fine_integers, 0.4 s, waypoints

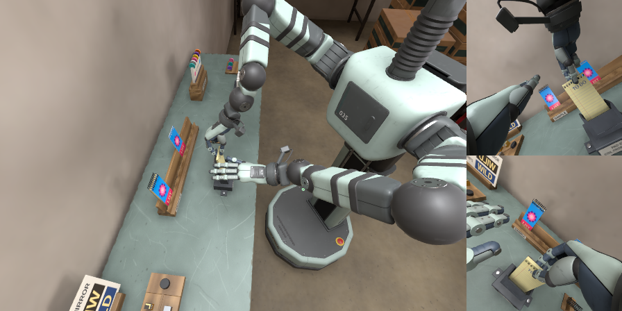R 509 -143 164, -3 27 -96, 87 -47 -16, 2, tips 13 32 105, 20 46 105, 5 47 105, -8 33 48. L 493 -40 158, 34 -43 -83, -83 28 -49, 25, tips 47 -87 62, 22 -120 81, 3 -129 86, -15 -122 82. Base. Camera 648 300 758, -24 -55 -80, -92 40 0
50906,-14264,16415,-24889,-14559,-1600,169,1303,3206,10478,2016,4607,10498,483,4661,10537,-841,3340,4816,49275,-4049,15779,-16306,24717,-8905,2465,4666,-8739,6246,2233,-12049,8131,313,-12880,8589,-1498,-12163,8198,0,0,0

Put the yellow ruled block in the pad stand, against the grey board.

50872,-14156,16459,-24888,-14555,-1604,521,1302,3013,10504,2018,4817,10520,484,4874,10534,-842,3332,4814,49287,-4056,15772,-16305,24718,-8896,2466,4658,-8771,6252,2226,-12047,8135,320,-12814,8664,-1530,-12206,8137,-8,7,-1
